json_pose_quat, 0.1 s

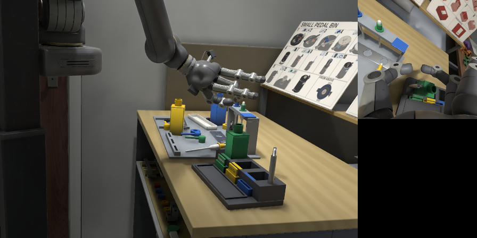R 439 -394 1014, 70 -45 -55, -19 -87 46, 18, tips 0 -23 158, 30 125 157, 0 18 160, -30 125 157. Base. Camera -450 -1146 1234, 64 73 -24, 76 -65 6
{"arm": {"position": [0.439, -0.394, 1.014], "rotation": [0.257, 0.881, 0.008, 0.396], "gripper": 0.018, "thumb": [0.000, -0.023, 0.158], "index": [0.030, 0.125, 0.157], "middle": [0.000, 0.018, 0.160], "ring": [-0.030, 0.125, 0.157]}, "base": [0.000, 0.000, 0.000]}

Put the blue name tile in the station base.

{"arm": {"position": [0.447, -0.377, 1.006], "rotation": [0.360, 0.830, 0.135, 0.405], "gripper": 0.007, "thumb": [0.000, -0.019, 0.155], "index": [0.030, 0.121, 0.160], "middle": [0.000, 0.008, 0.155], "ring": [-0.030, 0.119, 0.162]}}
